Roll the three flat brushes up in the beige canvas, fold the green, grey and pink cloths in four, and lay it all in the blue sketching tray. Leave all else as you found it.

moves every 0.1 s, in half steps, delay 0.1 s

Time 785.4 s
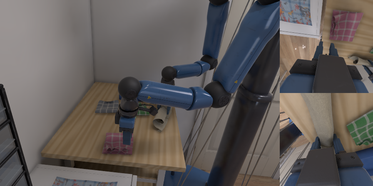C527 R543637472500600500405500532043e609573517 L496620390500600509510491599025e575570399

R500482500
R500488500
hold
hold
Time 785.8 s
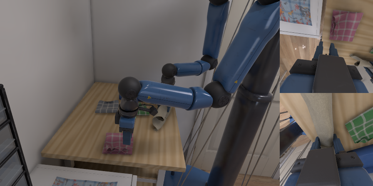C527 R543633472500600500405500532043e610573517 L496620390500600509510491599025e575570399

hold
R500490500
R500482500
R500476500
R500470500499500502500
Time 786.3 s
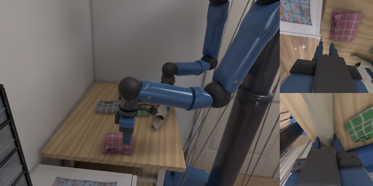C527 R543631472500600500405500532043e610573517 L496620390500600509510491599025e575570399

R500466500
R500464500501500502500
R498464501499500502500
R498466501499500504500
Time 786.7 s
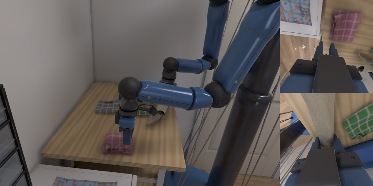C527 R543624472498600500405498532043e610573517 L496620390500600509510491599025e575570399

R498470501
R498472499499500504500
R498474501499502502500
R499478504500504500500
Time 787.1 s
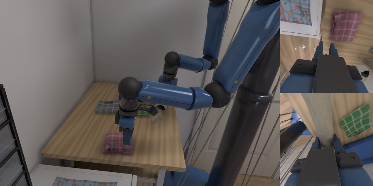C527 R542618472495600499406496532043e610573518 L496620390500600509510491599025e575570399

R495478505499506502500
R496480507499506502500
R496480509501508502500
R495480512501508502500
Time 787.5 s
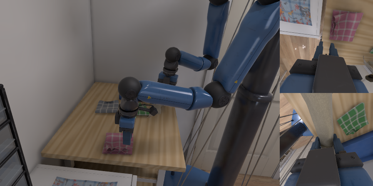C527 R542613473494600498407495536043e610573518 L496620390500600509510491599025e575570399

R495482514499508502500
R495484514499510502500
R493486514499510502505
R492488517499510502500
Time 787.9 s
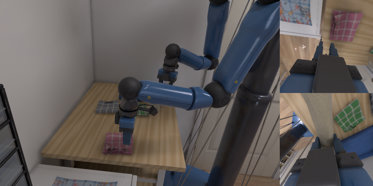C527 R541609476492600498410494543043e611573517 L496620390500600509510491599025e575570399

R492490519499512502500
R494494516499512502500
R494496518499512502500
R493498520500512500500
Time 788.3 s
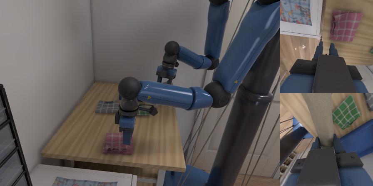C527 R539607480490599497414493550043e612572517 L496620390500600509510491599025e575570399

R492498523500514500500
R490498525500516500500
R489498528500518500500
R487498530498520501500
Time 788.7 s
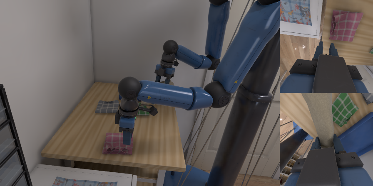C527 R537607485490599498420493559043e613572516 L496620390500600509510491599025e575570399

R488500532498520501500
R488500534500520500500
R488498534500520500500
R486498535500522500500
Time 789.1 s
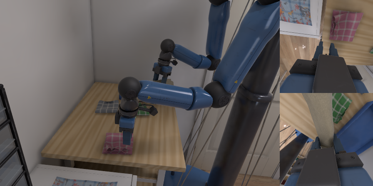C527 R534607492489599498430494571043e613572515 L496620390500600509510491599025e575570399

R486498535500522500500
R487498537498522501505
R486498535498520501500
R488498532500520500500
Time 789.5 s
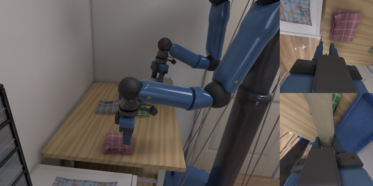C527 R531606500489599499442495582043e613573513 L496620390500600509510491599025e575570399

R488498532500520500500
R490500532500520500500
R491500527500520500500
R490500525498518501500
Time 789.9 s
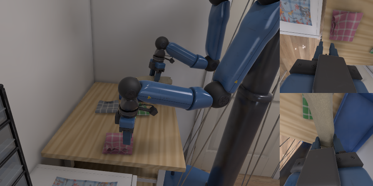C527 R528606507489599500456495590043e610573511 L496620390500600509510491599025e575570399

R490500525498518501495
R492500523499516498500
R495500514499510498495
hold
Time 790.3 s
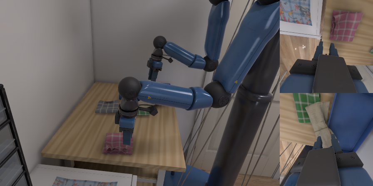C527 R526606512490599500468497595033e608573511 L496620390500600509510491599025e575570399

R500500500500500500495
hold
R500498500500500500495
hold
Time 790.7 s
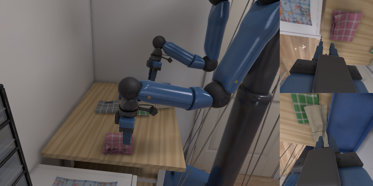C527 R526607513490599500470497595023e608573511 L496620390500600509510491599025e575570399

R500500500
hold
hold
hold
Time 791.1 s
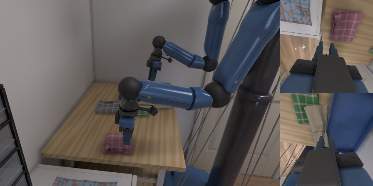C527 R526607513490599500470497595018e608573511 L496620390500600509510491599025e575570399

R502500499500500500497
hold
hold
R495502489500502500514 L510492497499502502500
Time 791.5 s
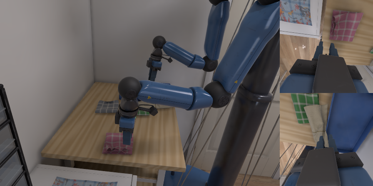C527 R526607513490599500470497595018e608573511 L496620390500600509510491599025e575570399

R491504473500506500518 L519482495497502505500
R486506462502508499500 L529474492498504507500
R483508453502510499525 L535470491496506509500
R480512447501510498500 L539468490494506510500
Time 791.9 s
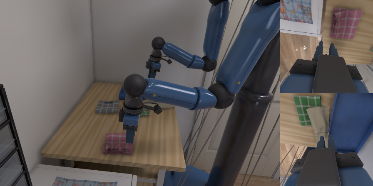C527 R524608508490600501473496596016e606573511 L500617389497600508512493599025e580571399

R479512445499510498514 L541468489494506510500
R478512448500510500500 L539470490494506510500
R479512452500510500500 L537470490496506509500
R480514456501508498500 L537474490496508509500
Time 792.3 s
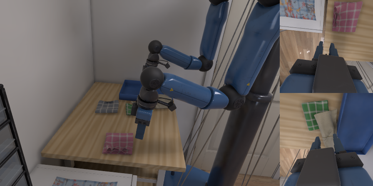C527 R520610496492600503481496598044e600573511 L509610387489599504517498599025e591573401

R481516458501506496500 L537476490496510509500
R480518456501506496500 L539476490496510507500
R478518454501508496500 L541476489496510507500
R478518456499506496500 L541478491496512507500
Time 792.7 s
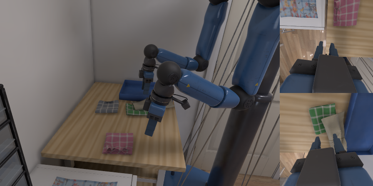C527 R515614486494600505487495599044e592573508 L517604385482598502523503597025e600573403

R479518458499506496500 L539480492498512507500
R482516463501506496500 L533482493498510507500
R484514469501504496500 L527484493498508507500
R488510478 L521488494497506505500
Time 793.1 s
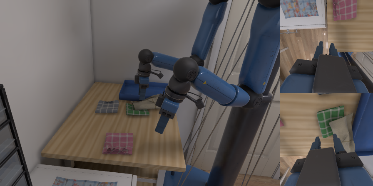C527 R511618477498600506492494599044e585572504 L526600383477597501531506595025e609573406

R493506487499502498500 L514494496
R497502495 L506496498
R499500498 L502498501500500500500
hold
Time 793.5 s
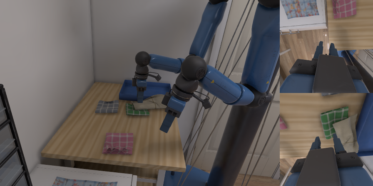C527 R509620474500600506493494600044e581571502 L529598382475597501534508594025e612573408

L500500500
R500502500 L500502500
R500510500e502510501 L500510500e500510500
R500526500e502528501 L500526500e500526500
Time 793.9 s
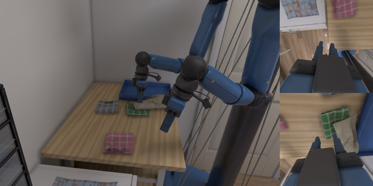C527 R509620473500600506493494600044e581571502 L529598382474597501534508594025e613572408

R501540502e502540501 L500540500e502538501
R500544500e502542501 L500544500e502542501
R500542500e502542501 L500542500e502540501
R500532500e500540500 L500532500e498540499
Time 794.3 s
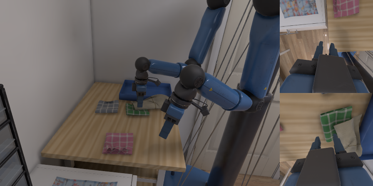C527 R509628474500600506493494600044e582578503 L529606382474597501534508594025e613580408

R500516500e500524500 L500516500e498526499
hold
hold
hold
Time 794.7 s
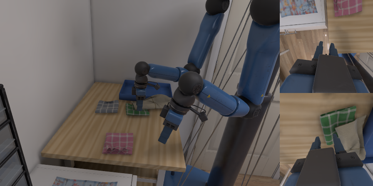C527 R509632473500600506493494600044e581584502 L529610382474597501534508594025e612585408

hold
R501516502
R499532502
R499538502498500501500
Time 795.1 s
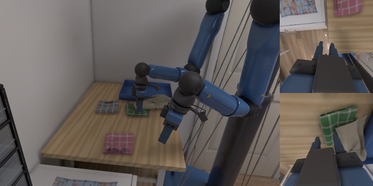C527 R509635474500600506493494600044e581584503 L529610382474597501534508594025e613585408

R500536500
R500528500
R500518500
R500512500
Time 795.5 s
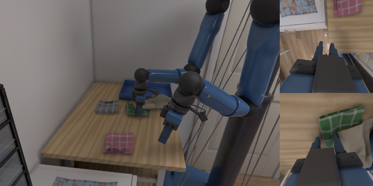C527 R509642474500600505493495600044e582584503 L529610382474597501534508594025e613585408

R500510500
R500508500
R500506500
hold
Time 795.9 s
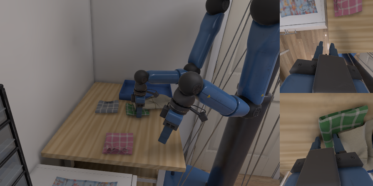C527 R509644474500600505493495600044e582584503 L529610382474597501534508594025e613585408

hold
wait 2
R500502500
R500504500
R500504500
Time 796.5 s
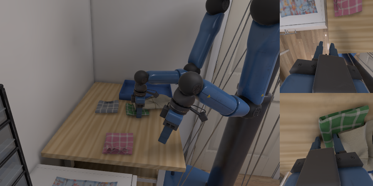C527 R508645474500600505493495600044e582584503 L529610382474597501534508594025e613585408

R501504502
hold
R501504502500500500496
hold
R501504504500500500493
R502504506
R500504506
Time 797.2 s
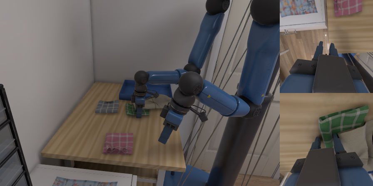C527 R508645474499600505493495600044e582584503 L529610382474597501534508594025e613585408

R500504506
hold
R501504504500500500493
R501504504
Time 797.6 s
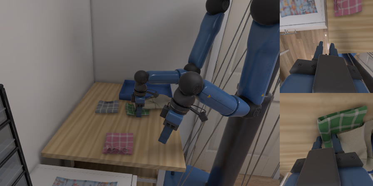C527 R508645475499600505493495600031e582584503 L529610382474597501534508594025e613585408

R501506504498500501495
hold
R501506504499498498497
R502506506499498498494
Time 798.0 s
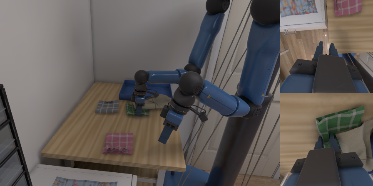C527 R508645476499600505493495600023e583584504 L529610382474597501534508594025e613585408

R501506504 L500500500
R501506504500500500496
R502506506
R502506506500502500495
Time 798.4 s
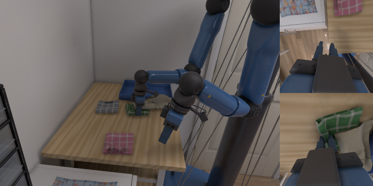C527 R508645476499600505492495600017e583584504 L529610382474597501534508594025e613585408

R500506506
R500506506499500498497
hold
R502506506500500500496
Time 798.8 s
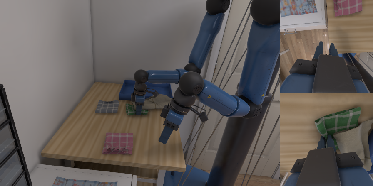C527 R508645477500600505493495600011e583584504 L529610382474597501534508594025e613585408

R502506506
R502508506500500500497
R500508506
R502506506
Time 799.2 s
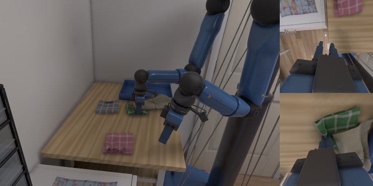C527 R508644478499600505493495600004e583584504 L529610382474597501534508594025e613585408

R501506504
hold
hold
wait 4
R502500499
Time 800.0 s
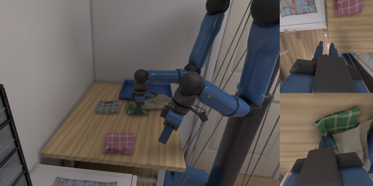C527 R508644478499600505493495600004e583584504 L529610382474597501534508594025e613585408

R501494498
R500490494
R501488489
R500490485502500499500
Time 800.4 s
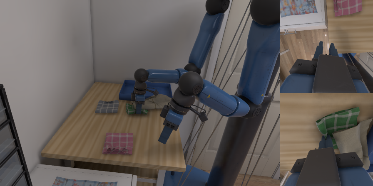C527 R508643477499600505493495600004e583584504 L529610382474597501534508594025e613585408

R500492484
R502494483504500499500
R501496481504500501500
R501496479504500501500
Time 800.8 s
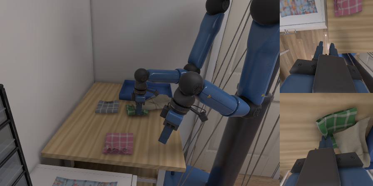C527 R509641474500600508493492599004e582584503 L529610382474597501534508594025e613585408

R501496479506500500500
R501496479506500500500
R501498479504500501500
R501498479504500499500
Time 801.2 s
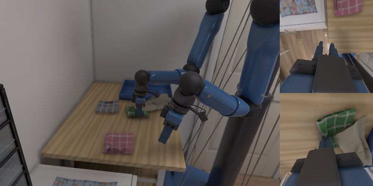C527 R509641469499599512493488599004e580583500 L529610382474597501534508594025e613585408

R501496479504500499500
R500494477
R502496477502500499500
R504496474
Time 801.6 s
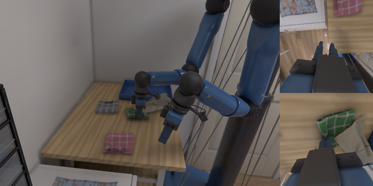C527 R509640464499599514493486599004e578582497 L529610382474597501534508594025e613585408

R502494475502500501500
R501494473502500501500
R501494473
R502496475502500499500
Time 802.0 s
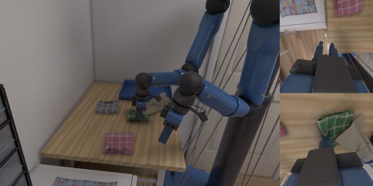C527 R509639458499599516493484598004e576581495 L529610382474597501534508594025e613585408

R502496477
R501496479
R502496483
R501496487
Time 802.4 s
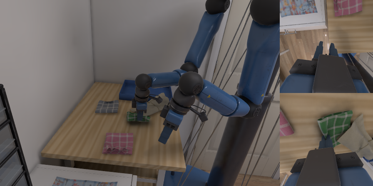C527 R510638453499599517493483598004e574580492 L529610382474597501534508594025e613585408

R500498492502500499500
hold
hold
hold
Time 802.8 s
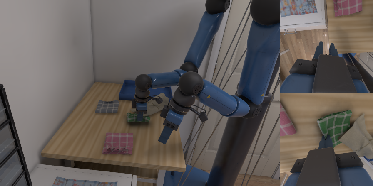C527 R510638452499598518493482598004e573579490 L529610382474597501534508594025e613585408

hold
R497496497
R492494492501502502500
R486490487
R483488484499502502500
R481486482499502502500
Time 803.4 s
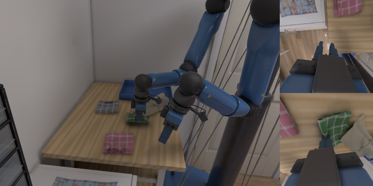C527 R508637450499598518494482598004e572579489 L529610382474597501534508594025e613585408

R481488484501504502500
R480486487501504502500
R481484491
R480482493496502501500
